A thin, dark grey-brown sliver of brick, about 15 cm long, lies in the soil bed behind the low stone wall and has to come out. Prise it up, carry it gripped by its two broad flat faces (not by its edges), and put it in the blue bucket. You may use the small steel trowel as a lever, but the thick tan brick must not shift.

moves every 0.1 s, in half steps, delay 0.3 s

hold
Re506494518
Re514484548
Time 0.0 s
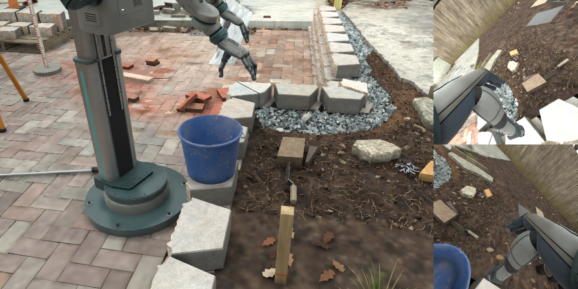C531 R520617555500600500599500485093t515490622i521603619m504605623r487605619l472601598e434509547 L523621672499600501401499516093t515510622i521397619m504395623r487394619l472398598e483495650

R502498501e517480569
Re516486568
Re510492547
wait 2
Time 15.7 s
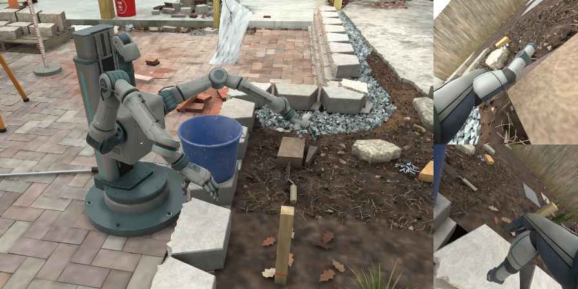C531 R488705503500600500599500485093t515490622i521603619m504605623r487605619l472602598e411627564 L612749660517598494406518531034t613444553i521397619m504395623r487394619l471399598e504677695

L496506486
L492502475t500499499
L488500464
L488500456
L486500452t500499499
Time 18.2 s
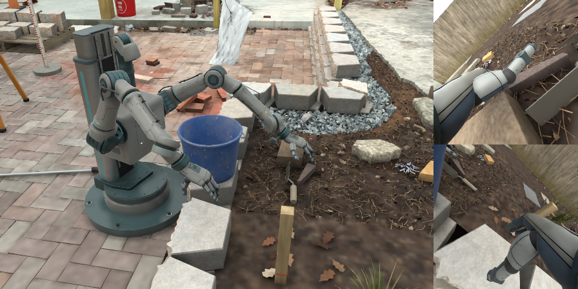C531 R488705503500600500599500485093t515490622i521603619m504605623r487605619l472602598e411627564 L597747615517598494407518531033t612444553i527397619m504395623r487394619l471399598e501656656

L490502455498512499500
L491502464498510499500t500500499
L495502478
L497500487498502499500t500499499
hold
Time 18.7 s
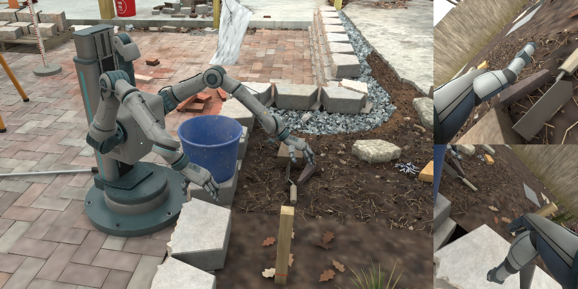C531 R488705503500600500599500485093t515490622i521603619m504605623r487605619l472602598e411627564 L594746604518598492411520540032t613444552i527399620m504395623r487394619l471399598e501657653

Lt500498500l501500501
Lt500499500
L500502503500504500500t500501500l501500500
L498506509502510501500t500502501
L498510514502514501500
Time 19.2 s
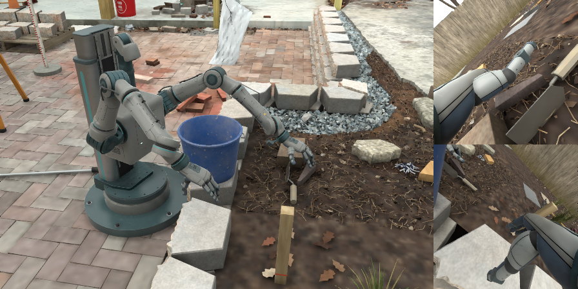C531 R488705503500600500599500485093t515490622i521603619m504605623r487605619l472602598e411627564 L594746601519598491412521542031t613443551i527399620m504395623r487394619l471399598e501657652

L500512516500516500500t500499499
L500510516500518500500t500499499
L498508514500516500500
L499504510498510499500
L499502504
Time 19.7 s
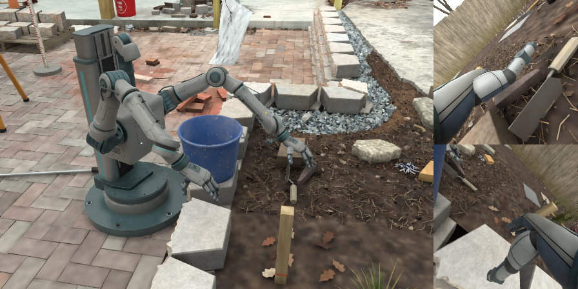C531 R488705503500600500599500485093t515490622i521603619m504605623r487605619l472602598e411627564 L593748603517598489417520553032t613444551i527399620m504395623r487394619l471399598e505662666

hold
hold
hold
L501504498
L500508497
L500510497
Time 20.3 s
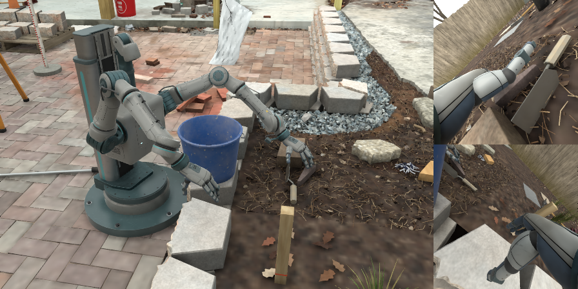C531 R488705503500600500599500485093t515490622i521603619m504605623r487605619l472602598e411627564 L593748605517598487421521558031t613443551i527399620m504395623r487394619l471399598e506665671

L501510498
L500510500
L500512500
L500512500
L500500500
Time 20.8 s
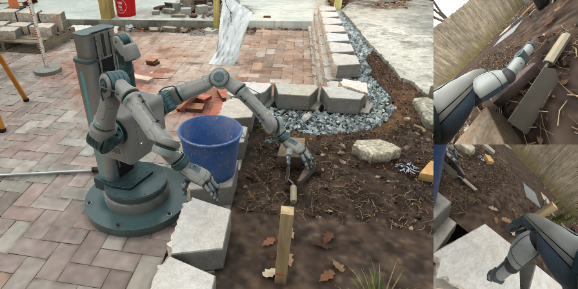C531 R488705503500600500599500485093t515490622i521603619m504605623r487605619l472602598e411627564 L593750605517598487421521558031t613443551i527399620m504395623r487394619l471399598e507666671

hold
Lm500501501
L500502500
Lm500502501
Lm500502500
hold
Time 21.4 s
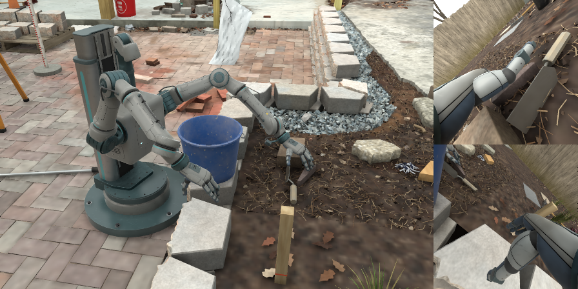C531 R488705503500600500599500485093t515490622i521603619m504605623r487605619l472601598e411627564 L593751604517598487421522558032t613443551i527399620m504395623r487394619l471399598e507666670

L500506500m500502499
L500512500
L505512497
L512512492m500502501
L516510490m500502502
L517512489503500503500m500504503
L519512487m500505503
L519510487m499506503
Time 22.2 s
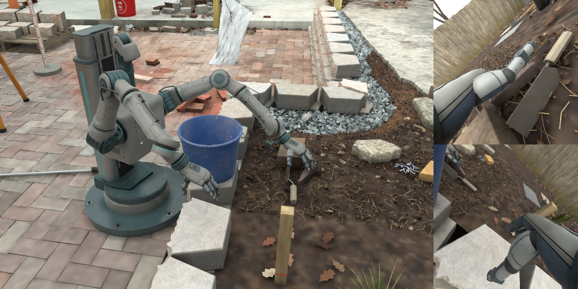C531 R488705503500600500599500485093t515490622i521603619m504605623r487605619l472602598e411627564 L595751603518597487421523558031t613443551i527399620m504396622r487394619l471399598e507668669

L519508487m499506502
L519506487m499506500
L519500487m499499498
L520494488m499495497
L517474489m500495497
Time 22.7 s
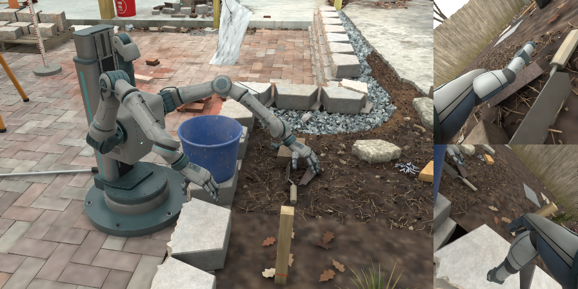C531 R488705503500600500599500485093t515490622i521603619m504605623r487605619l472602598e411627564 L600753599517598487421522558031t613443551i527398620m504396625r487394619l471399598e510677666

L513450490m501499499
L511432491m501501501
L507430495
L503446497m500501501
L501474498
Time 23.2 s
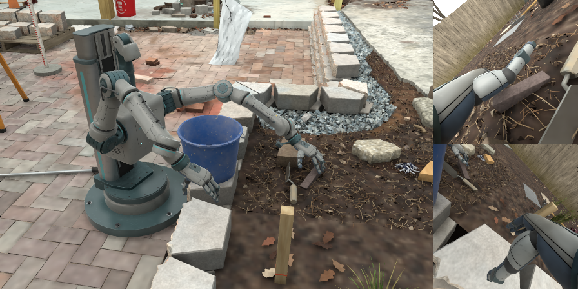C531 R488705503500600500599500485093t515490622i521603619m504605623r487605619l472602598e411627564 L605745595517598487421521558032t613443551i527399620m504394622r488394619l471399598e510677664

hold
hold
Lt501502502i498500500m500501500r500501500
L504504498t494522528i494511503m500512500r500512500l501508504
L508508496t475537550r500512500
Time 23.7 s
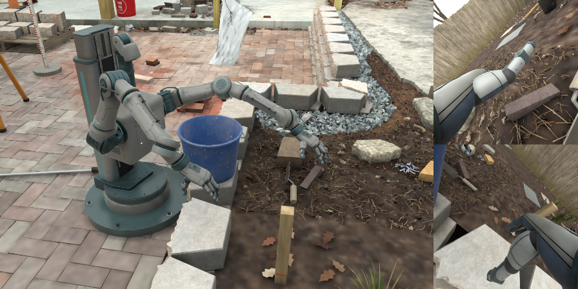C531 R488705503500600500599500485093t515490622i521603619m504605623r487605619l472602598e411627564 L605736595517598488421521558032t613443551i527399620m504395623r488394619l471399598e510675664

L512512495t447543558i497511502m500511500r500511500
L514512493500502497500t420534543i499505501r500504500l501504502
L514516493t427519520m500505500r500504500l501505502
L514518493498502499500t454507505i500501500m500504500r500504500
L511524496l501500500
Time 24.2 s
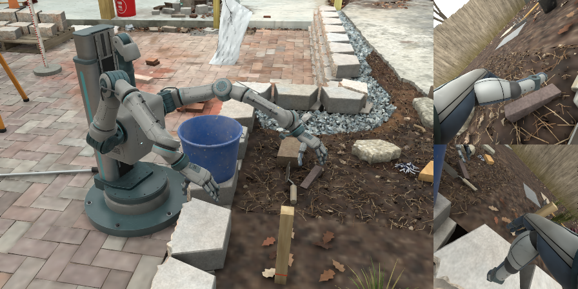C531 R488705503500600500599500485093t515490622i521603619m504605623r487605619l472602598e411627564 L607738594517598487422521558061t576486610i521411623m504408623r488408620l471407602e510679661

L508530499t495499500m500500499l501500500
L504532498t499492500i500504501m500503500
L501530498t500495500i500500501m500501500l500498500
L500524500t500493499i500503500m500502500l500501501
L500524500t500500499i500498500m500499500
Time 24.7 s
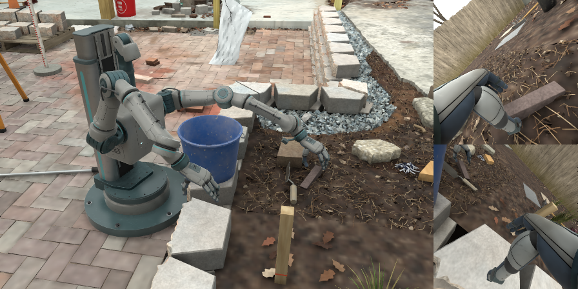C531 R488705503500600500599500485093t515490622i521603619m504605623r487605619l472602598e411627564 L610744593518597486423522559070t515497622i521413623m504412623r488412620l472410604e511686658

L500520500t500501500
L500516500
L500514500
L500510500
L500506500
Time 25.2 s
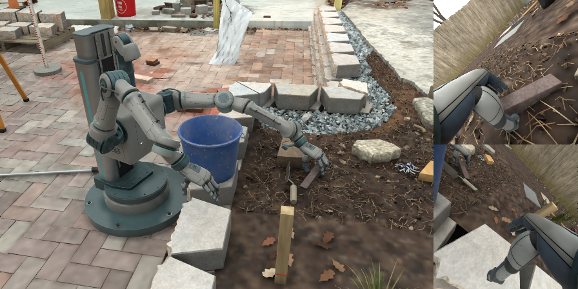C531 R488705503500600500599500485093t515490622i521603619m504605623r487605619l472602598e411627564 L610751592518597486423523559064t515492622i521413623m504413623r488412620l472412604e511690657

hold
hold
hold
Lt500495500i500504500m500505500r500504500l500504501
hold
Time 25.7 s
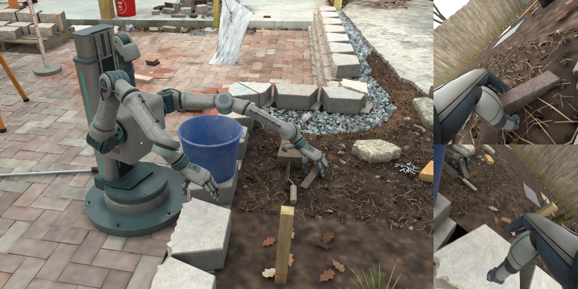C531 R488705503500600500599500485093t515490622i521603619m504605623r487605619l472602598e411627564 L610753592518597486423523559064t515492622i521412623m504413623r488412620l472412605e511691656

Lm500505500r500504500
Li500504500m500505500r500504500
Lt500499500i500504500m500505500r500504500
Lt500498500i500504500m500505500r500504500l500495499
Lt500497500i500504500m500505500r500505500
Lt500497500i500504500m500505500r500505500
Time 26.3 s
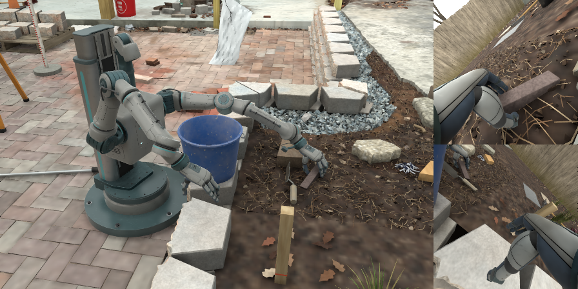C531 R488705503500600500599500485093t515490622i521603619m504605623r487605619l472601598e411627564 L610753592518597486423523559052t515487622i521419623m504421623r488418620l472416606e511691656

Lt500497500i500504500m500505500r500505500
Lt500497500i500506500m500505500r500506500
Li500506500m500505500r500506500
Lt500497500i500506500m500505500r500506500
Li500506500m500501500r500506500
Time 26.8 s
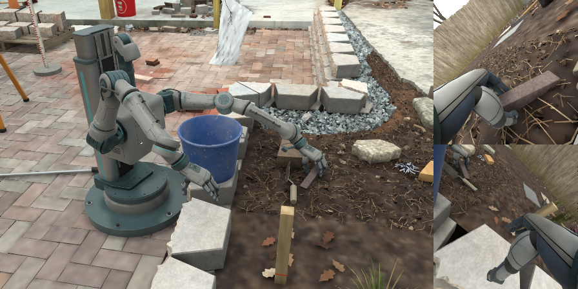C531 R488705503500600500599500485093t515490622i521603619m504605623r487605619l472602598e411627564 L610753592518597486423523559042t515483622i521424623m504428623r488425620l472411604e511691656

Lt500495500i500506500m500499500r500501500
Lt500500499i500505500
Lt500487497i500507499m500505499r500504499
Lt502475492i499514496m500509497l500501500
Lt503466487i499519494m500511496r500506498l500502501
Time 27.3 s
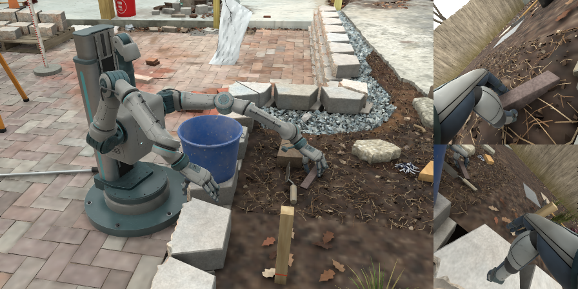C531 R488705503500600500599500485093t515490622i521603619m504605623r487605619l472602598e411627564 L610753592518597486423523559035t516481623i521432623m504430623r488430620l472411604e511691656

Lt503467488m500509497l500501500
Lt503467488i500518495m500509497l500499500
Ll500501500
Lr501503499
hold
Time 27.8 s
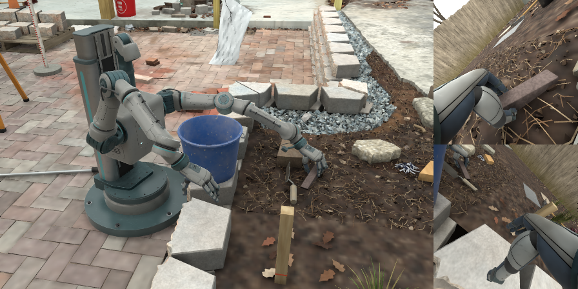C531 R488705503500600500599500485093t515490622i521603619m504605623r487605619l472602598e411627564 L610753592518597486423522559030t516478622i521434623m504433622r487433619l472412605e511691656

L500492500t501468488l500497499
L500478500
L500458500
L498442499m501509497l500497499
L494428498
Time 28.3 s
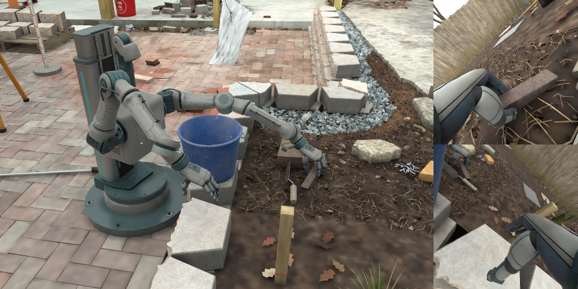C531 R488705503500600500599500485093t515490622i521603619m504605623r487605619l472602598e411627564 L610752592517598486423522559030t516478622i522434623m504433622r488433619l472411604e511690657

L486420498
L477418496e491440529
L473424495
L471432494
L473442495
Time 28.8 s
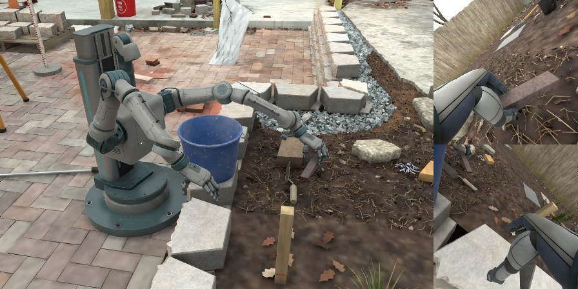C531 R488705503500600500599500485093t515490622i521603619m504605623r487605619l472602598e411627564 L608735592518597487423523559030t516479622i522434623m504433622r488433619l472408603e510680660

L480460499
L492482501
L498496499499502502500
hold
hold
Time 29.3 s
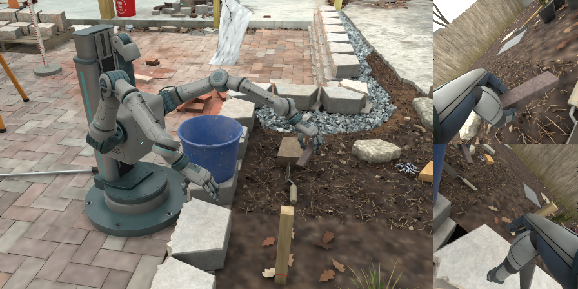C531 R488705503500600500599500485093t515490622i521603619m504605623r487605619l472602598e411627564 L602721592518597487423522559030t516479622i522434623m504433622r488433619l472408603e507666666

hold
hold
L486476498
L469454497500500503500
L457436495502500504500
L450432494503500505500
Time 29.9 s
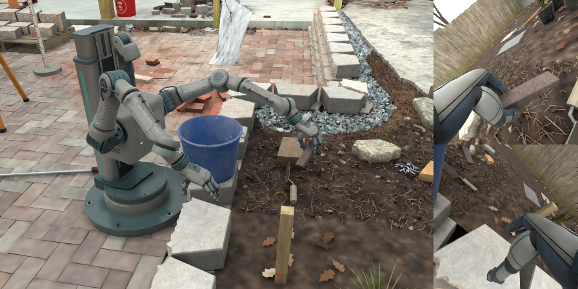C531 R488705503500600500599500485093t515490622i521603619m504605623r487605619l472602598e411627564 L602721591518597486423522560030t516479622i522434623m504433622r488433619l472408603e507667666

L443420494503500505500
L440412494503498505500
L437410494503498505500t502467487r500502500l500499500
L435410493503500505500e466458516
L433412493502500507500
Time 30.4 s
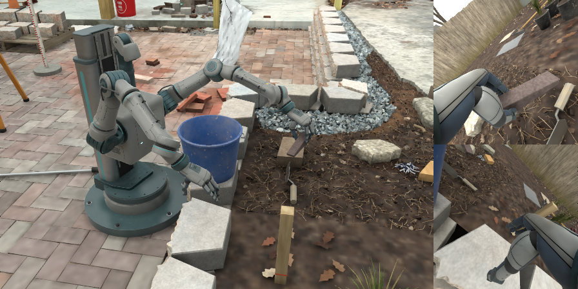C531 R488705503500600500599500485093t515490622i521603619m504605623r487605619l472602598e411627564 L590704591515598489422519560030t516479622i522434623m504433622r488433619l472408603e500653670

L430416493502500507500
L421424491505500507500r500504499l500502501
L416434492505500507500
L407446490505502509500
L401456490507502511500
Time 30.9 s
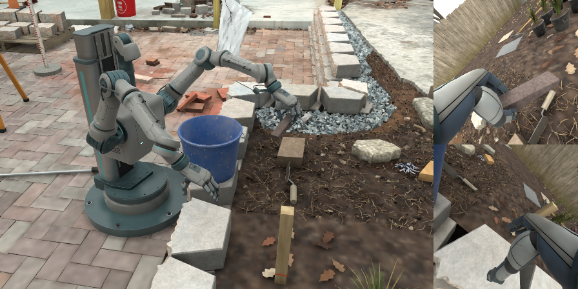C531 R488705503500600500599500485093t515490622i521603619m504605623r487605619l472602598e411627564 L569679589510599492421513560030t516478622i522434623m504433622r488432619l472407603e487638674

L398472488507500511500l501502501e456474512
L397482489505500509500e459480515
L394488489505500509500e472490521
L394490489507500511500e491500524
L392492488507500511500i498519494l500502501e500504521
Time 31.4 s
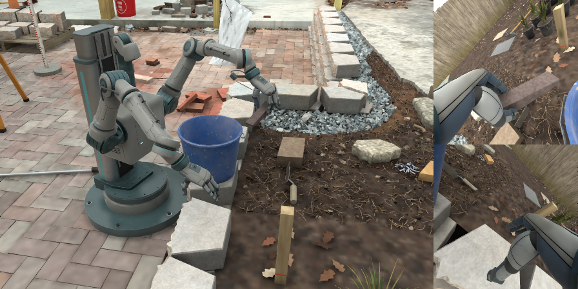C531 R488705503500600500599500485093t515490622i521603619m504605623r487605619l472602598e411627564 L542668587503600498420503560030t516478622i522434623m504433622r488432619l472410604e474630678

L395492488505500509500e506506515
L394494489507500511500e509508511
L397502489507500511500e515508504
L420534490505502509500r500502500l500502500e530518504
L445570491504502508500e547530503
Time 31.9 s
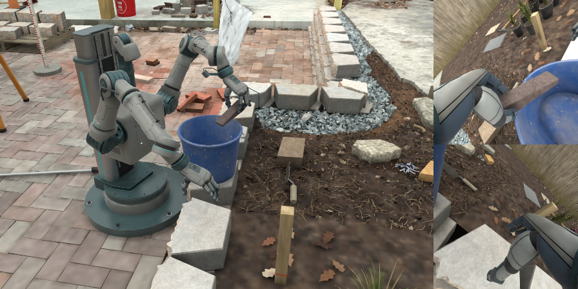C531 R488705503500600500599500485093t515490622i521603619m504605623r487605619l472602598e411627564 L513666586496600504420494559030t516478622i520434623m504434622r488433619l472413605e472630683

L474596494502500507500l500499500e558540502
L491604495r500503499l500495499e551538501
L500606497502500504500e535528498
L500604497l500501500e526522493
L501600498500500503500l500501500e525518492
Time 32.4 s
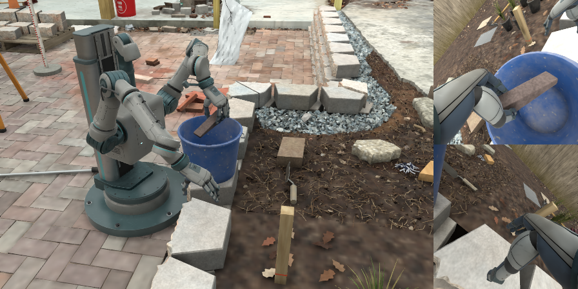C531 R488705503500600500599500485093t515490622i521603619m504605623r487605619l472602598e411627564 L497683584490599509420487559030t516478622i520434623m504434622r488433619l472413605e484638684

L501594498e523516488
L501578498r500502500l500497499e519514487
L501564498502500501500t501468487l500496499e514514486
L500546500e512510489
L500534500
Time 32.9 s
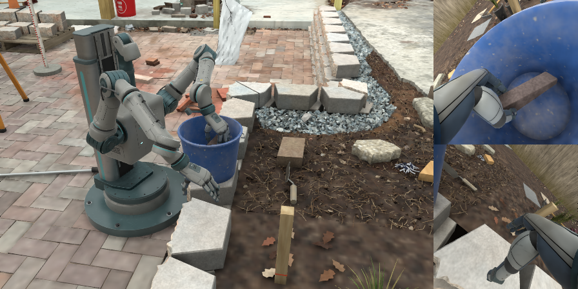C531 R488705503500600500599500485093t515490622i521603619m504605623r487605619l472601598e411627564 L497710584488599510421485559030t516478622i520434623m504434622r488433619l472412604e490643681

L500516500r500504499l500501500
L500504500
hold
Ll500497499
L500498500l500496498
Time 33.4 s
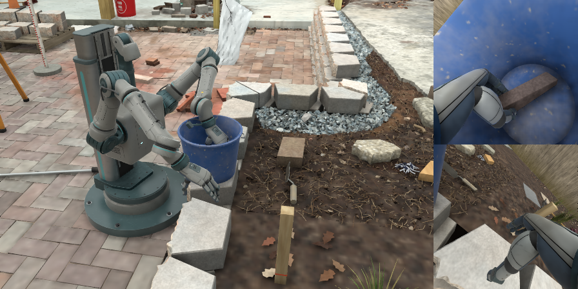C531 R488705503500600500599500485093t515490622i521603619m504605623r487605619l472602598e411627564 L497720584487599510421484559030t515478622i520434623m504433622r487433619l472409603e492644679

L500502500
L500506500
L500506500l500495498
L500506500l500494498
L500508500
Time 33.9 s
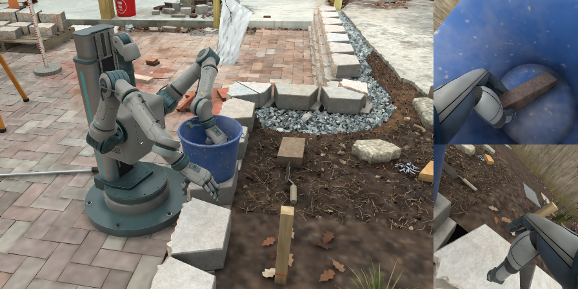C531 R488705503500600500599500485093t515490622i521603619m504605623r487605619l472602598e411627564 L497721584487599510421484559030t515478622i520434623m504434622r487433619l472406602e492645679

L500508500
L500506500l500501500
L500506500
L500508500
L500506500l500499500
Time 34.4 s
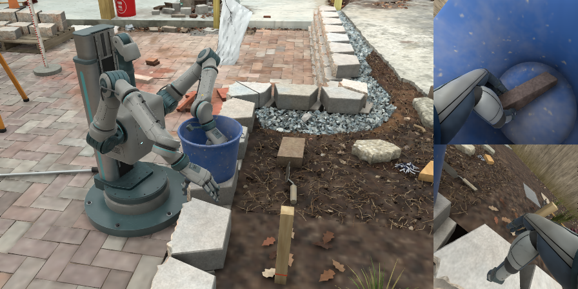C531 R488705503500600500599500485093t515490622i521603619m504605623r487605619l472601598e411627564 L497723584487599510421484559030t515478622i520434623m504433622r487433619l472400599e493645678

L500504500
hold
L500498500
hold
Li501519495l500501501
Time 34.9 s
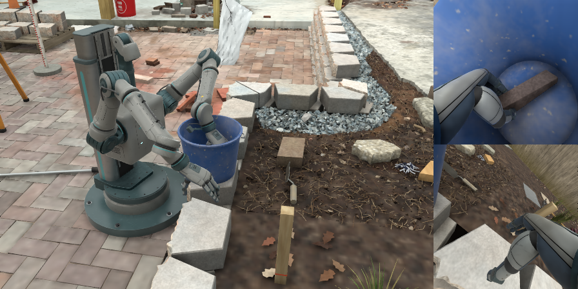C531 R488705503500600500599500485093t515490622i521603619m504605623r487605619l472602598e411627564 L497725584487599510421484559030t515478622i520434623m504433622r487433619l471400599e493645678

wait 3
L500500500t501471490i499517495m500508497l500501501
Lt500486497i500508499m500504499r500502500
Lt500501500i500499500m500499500r500499500l500499500
Lt500502500i500497500m500497500r500497500l500497498
Lt500503499i500493500m500495500r500495500
